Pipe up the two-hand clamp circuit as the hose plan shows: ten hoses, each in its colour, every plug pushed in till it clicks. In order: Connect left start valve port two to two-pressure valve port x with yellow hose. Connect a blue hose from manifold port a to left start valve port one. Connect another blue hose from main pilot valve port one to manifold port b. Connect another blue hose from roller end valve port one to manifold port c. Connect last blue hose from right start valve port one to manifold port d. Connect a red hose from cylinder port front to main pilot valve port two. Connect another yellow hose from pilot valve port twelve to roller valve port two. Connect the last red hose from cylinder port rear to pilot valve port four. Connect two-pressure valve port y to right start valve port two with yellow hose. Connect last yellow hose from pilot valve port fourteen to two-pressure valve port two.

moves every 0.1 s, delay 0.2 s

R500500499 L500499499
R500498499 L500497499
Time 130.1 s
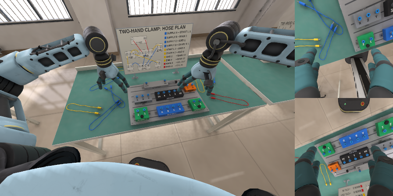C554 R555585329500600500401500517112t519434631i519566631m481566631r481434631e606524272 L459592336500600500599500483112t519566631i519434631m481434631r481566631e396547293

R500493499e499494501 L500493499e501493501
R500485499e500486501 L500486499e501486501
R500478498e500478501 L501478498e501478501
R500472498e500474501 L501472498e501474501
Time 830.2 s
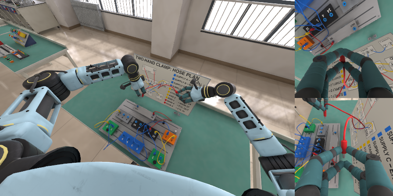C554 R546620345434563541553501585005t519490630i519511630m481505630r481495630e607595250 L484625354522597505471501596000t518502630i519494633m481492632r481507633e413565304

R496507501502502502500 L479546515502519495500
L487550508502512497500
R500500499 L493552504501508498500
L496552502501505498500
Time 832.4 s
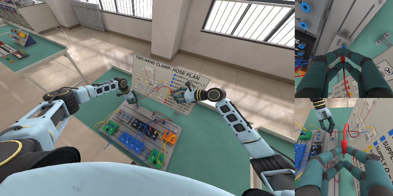C554 R544622346434561544555500583005t519490630i519511630m481505630r481495630e605598249 L475662361531595500500500600000t518502630i519494633m481492632r481506633e418580302

hold
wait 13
L500500499500500499500
L500503500500500496500
L500507501500500493500
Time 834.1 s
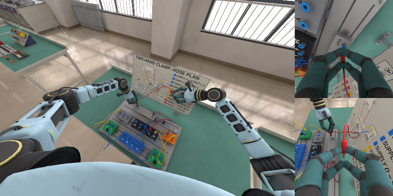C554 R544622346434560544555500583005t519490630i519511630m481505630r481495630e605598249 L475662361531595500500500600000t518502630i519494633m481492632r481506633e418580302

L499510502500500492500
L499511502500500492500
L499509501
L500507500501500497500
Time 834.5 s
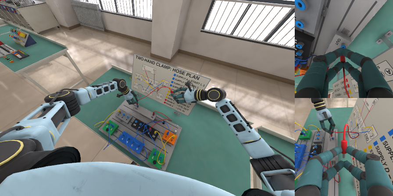C554 R544622346434561544555500583005t519490630i519511630m481505630r481495630e605598249 L475665362538592500500500600000t518502630i519494633m481492632r481506633e420583301

L500505498
L500505497
hold
hold
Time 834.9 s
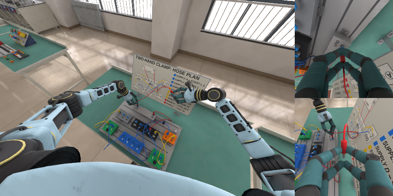C554 R544622346434560544555500583005t519490630i519511630m481505630r481495630e605598249 L475668362542591500500500600000t518502630i519494633m481492632r481506633e420584300

hold
hold
hold
hold
hold
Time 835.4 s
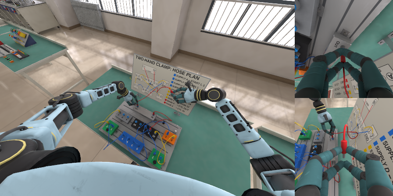C554 R544622346434560544555500583005t519490630i519511630m481505630r481495630e605598249 L475668362542591500500500600000t518502630i519494633m481492632r481506633e420585300

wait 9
Rt500516492i501473484 L500501498
L500502496
L500504496
L500506497
L500507498
L499508499
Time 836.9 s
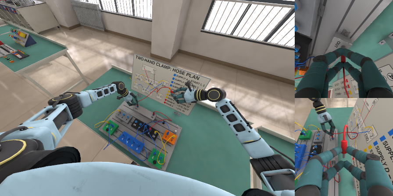C554 R544622346434560544555500583005t519490630i519511630m481505630r481495630e605598250 L475669361542591500500500600000t518502630i519494633m481492632r481506633e420585300

L500508499
L500510498t500470477i500545457m500546458r500454457
L500511498t500473481i500542464m500543465r500457464
L499512498t501476484i500539470m500539471r500461470
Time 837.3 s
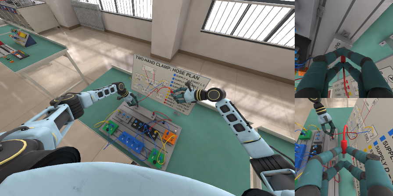C554 R544622346434560544555500583005t519490630i519511630m481505630r481495630e605598250 L475670362543590501500499600000t518502630i519494633m481492632r481506633e422586300

L499512498t501480488i500534476m500534477r500465476
Lt500483490i500529481m500530482r500470481
Lt500487493i500524486m500524487r500475486
Lt500490496i500518491m500519491r500481491
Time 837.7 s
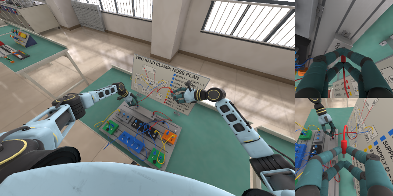C554 R544622347434560544555500583005t519490630i519511630m481505630r481495630e605598251 L475672362543590501500499600000t519503631i519493633m481491632r481507633e423587301

Lt500494497i500513494m500513494r500487494
Lt500493497
Lm500514495
Lm500514495
hold
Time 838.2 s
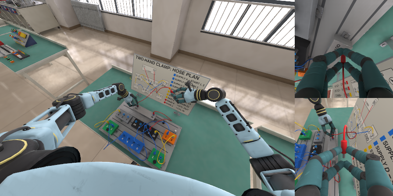C554 R544622347434560544555500583005t519490630i519511630m481505630r481495630e605598251 L475672362543590501500499600000t518504631i519493633m481490632r481507632e423587300

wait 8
L500505498
L500502498
L500499498
L500497498i500513494
Lt500497498i500508496m500509496r500491496
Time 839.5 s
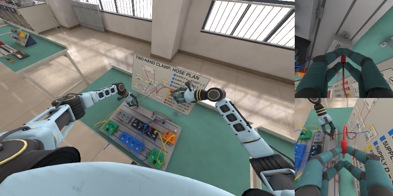C554 R544622346434560544555500583005t519490630i519511630m481505630r481495630e605598250 L475671362543590500500500600000t518504631i519493633m481490632r481508633e422586300

Lt500505499i500499498m500501498r500500498
Lt500510499i500493498m500495498r500507498
L501499499t500510500i500492499m500494499r500508499
Ri501473484 Lr500507499
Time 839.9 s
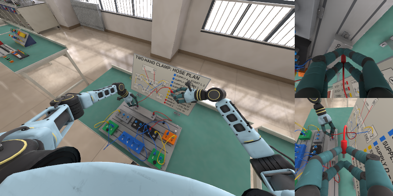C554 R544622346434561544555500583005t519490630i519511630m481505630r481495630e605598249 L475671361542591500500500600001t518508631i519492631m481490631r481509632e421586299

Ri501473484 Lr500503500
Ri501473484 Lm500499500
Ri501473484 L499498499
Ri501473484 L497490499
Ri501473484 L494480498500499500500
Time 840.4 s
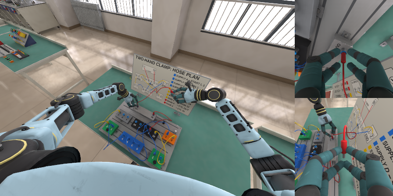C554 R544622346434561544555500583005t519490630i519511630m481505630r481495630e605598249 L475671361542591500500500600014t518515631i519485631m481485631r481515631e421586299

Ri501473484 L491466497500495502500e476481500
Ri501473484 L490456494499489504500
Ri501473484 L493452489498477508500
Ri501473484 L498453485497466511500
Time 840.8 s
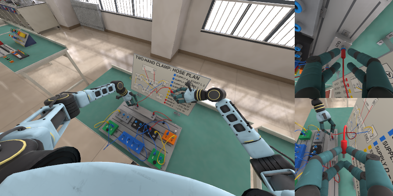C554 R544622346434560544555500583005t519490630i519511630m481505630r481495630e605598249 L473663361540592502496499600014t518515631i519485631m481485631r481515631e413580299

Ri501473484 L503457483496457512500
Ri501473484 L506462482495453510500
Ri501473484 L507466483493452509500
Ri501473484 L507469484492452507500
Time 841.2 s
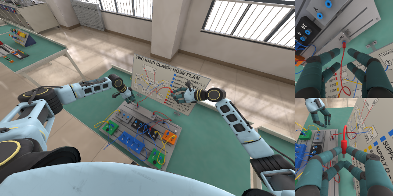C554 R544622346434560544555500583005t519490630i519511630m481505630r481495630e605598250 L472647356525596513455500589014t518515631i519485631m481485631r481515631e406572298

Ri501473484 L508470485492452506500
Ri501473484 L509470487491451505500e515492513
Ri501473484 L509470488490451504500
R499499498i501473484 L509470489488451503500
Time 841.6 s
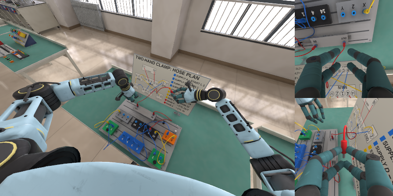C554 R544622346434560544555500583005t519490630i519511630m481505630r481495630e605598249 L474635351508599514412501548014t518515631i519485631m481485631r481515631e408569300

R491499497499498498500i501473484 L509470490487452501500
R479499496498496496500i501473484 L508470491485453499500
R461499494496492492500i501473484 L506471492484454497500
R445500491493489489500i501473484 L505472493482454494500
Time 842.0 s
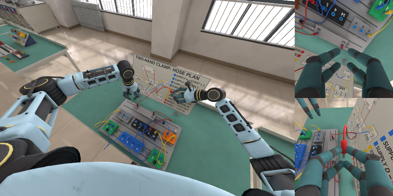C554 R541622345434562542554500584005t519490630i519511630m481505630r481495630e604598251 L477623347501600500402501482014t518515631i519485631m481485631r481515631e413567304

R430500488492487486500i502473484 L503473493481456490500
R423500486492485484500i502473484 L501474494480458485500e489500494
R424499486493485483500i502473484 L499476493479461480500e478502486
R431498487494486484500i502473484 L497478492480464476500e471504480
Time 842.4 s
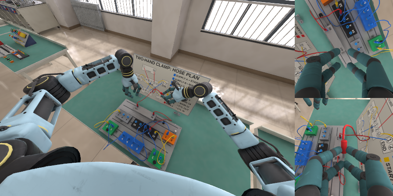C554 R522623342438573529542500591005t519490630i519511630m481505630r481495630e593597264 L479615345514598483422501437014t518515631i519485631m481485631r481515631e412567304

R447499489496490488500i502473484 L496481492483467474500
R463499491498493491500i502473484 L496483492486471475500
R480499494i502473484 L498487493491478479500
R493499496500498498500i502473484 L499491495494485484500
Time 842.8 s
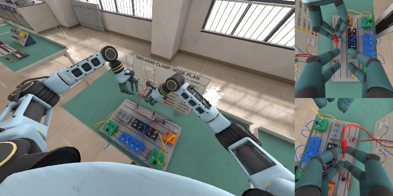C554 R498623337451586514527500596005t519490630i519511630m481505630r481495630e579593277 L480606342555581477462500408014t518515631i519485631m481485631r481515631e402568295

Ri502473484 L500495497497492491500
Ri502473484 L501498498499496496500
Ri502473484
Ri502473484
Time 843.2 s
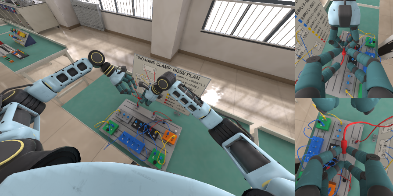C554 R496623337452587513525500597005t519490630i519511630m481505630r481495630e577593278 L479603341568571482475500403014t518515631i519485631m481485631r481515631e396569290

Ri502473484
Ri502473484 L500499498
Ri502473484
R502500498i502473484 L502499498
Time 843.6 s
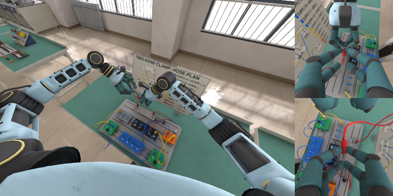C554 R496623337452587513525500597005t519490630i519511630m481505630r481495630e576593278 L479604341568571483475500403014t518515631i519485631m481485631r481515631e396569289

R503500498i502473484 L502500498
Ri502473484
Ri502473484
Ri502473484
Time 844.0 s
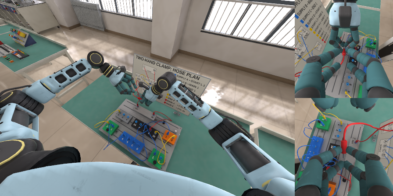C554 R496623336452587513525500597005t519490630i519511630m481505630r481495630e577593278 L479604341568571483475500403014t518515631i519485631m481485631r481515631e396569289

Ri502473484
Ri502473484 L501499498
Ri502473484
Ri502473484
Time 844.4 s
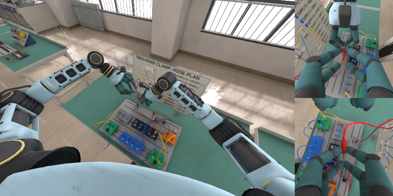C554 R496623336452587513525500597005t519490630i519511630m481505630r481495630e577593278 L480604341568571483475500403014t518515631i519485631m481485631r481515631e396569289

Ri502473484 L502501498
Ri502473484 L506506497500501499500
Ri502473484 L510512496
Ri502473484 L515518494500501500500
Ri502473484 L517520494500501500500
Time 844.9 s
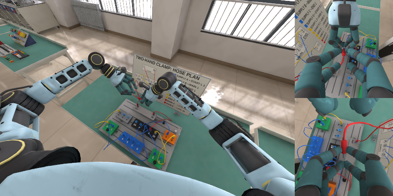C554 R496623336452587513525500597005t519490630i519511630m481505630r481495630e577593278 L481606340569570482475500403014t518515631i519485631m481485631r481515631e396570289

Ri502473484 L515518494
Ri502473484 L512515495
Ri502473484 L509512495
Ri502473484 L507508496
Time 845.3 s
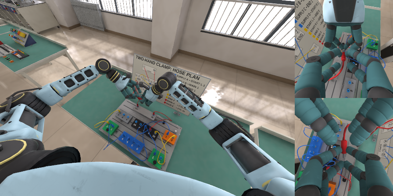C554 R496623336452587513525500597005t519490630i519511630m481505630r481495630e577593278 L486613339569570481473500404014t518515631i519485631m481485631r481515631e399573290

Ri502473484 L505504497
Ri502473484
Rt500516493i502473484
Ri502473484 Lt500495500i500506500m500505500r500495500
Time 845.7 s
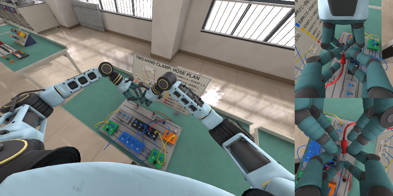C554 R496623336452587513525500597005t519490630i519511630m481505630r481495630e577593278 L488615338569570481474500404014t518515631i519485631m481485631r481515631e400574291

Ri502473484
Ri502473484 Lt500495500i500506500m500505500r500495500
Ri502473484 Lt500495500i500506500m500505500r500495500
Ri502473484 Lt500495500i500506500m500505500r500495500
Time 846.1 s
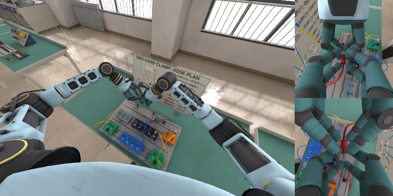C554 R496623336452587513525500597006t519489630i519511630m481505630r481495630e577593278 L488615338569570481474500404004t518510631i519490631m481489631r481510631e400574291

Rt500517492i502473484 Lt500495500i500506500m500505500r500495500
Ri502473484 Lt500495500i500506500m500500499r500494500
Ri502473484 Lt500494499i500506499m500500499r500493499
Ri502473484 Lt500495499i500506498m500505498r500495498
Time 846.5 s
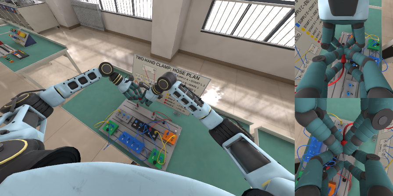C554 R496623336452587513525500597005t519489630i519511630m481505630r481495630e577593278 L488615338569570481474500404000t518507632i519494632m481490632r481508632e400574291

Ri502473484 Lt500492496i500513494m500514495r500489495
Ri502473484
Ri502473484
Ri502473484
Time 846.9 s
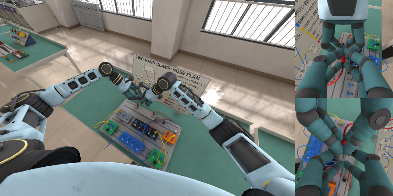C554 R496623336452587513525500597005t519489630i519511630m481505630r481495630e577593278 L488615338569570481474500404000t518505632i519494633m481490632r481507632e400574291

Ri502473484
Ri502473484
Ri502473484
Ri502473484
Ri502473484
Ri502473484
Ri502473484
Ri502473484
Ri502473484
Ri502473484
Ri502473484
Ri502473484
Ri502473484
Ri502473484
Ri502473484
Ri502473485
Rt500510496i501484493m500486493r500514493
Rt500501500i500499500m500499500r500501500
Rt500498500i500502500m500502500r500498500
Rt500496500i500504500m500504500r500496500
Rt500492500i500507500m500510500r500490500
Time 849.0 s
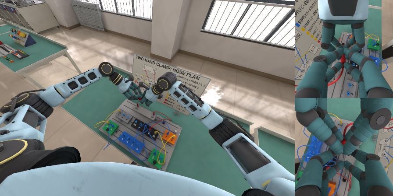C554 R496623336452587513525500597008t519488631i519512631m481506630r481493631e577593278 L488615338569570481474500404000t518505632i519494633m481490632r481507632e400574291

Rt500492500i500508500m500510500r500490500
Rt500496500i500504500m500509500
Ri500501500m500505500r500495500
R504497498m500503501
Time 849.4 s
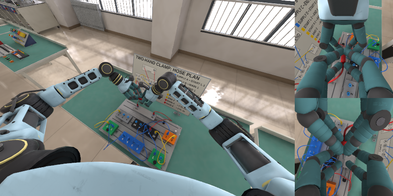C554 R496623336452587513525500597023t519480631i519519631m481515630r481485631e577593278 L488615338569570481474500404000t518505632i519494633m481490632r481507632e400574291

R510492496
R520491493500500502500
R532496487501501505500
R544507481502502509500 L502500498501502501500
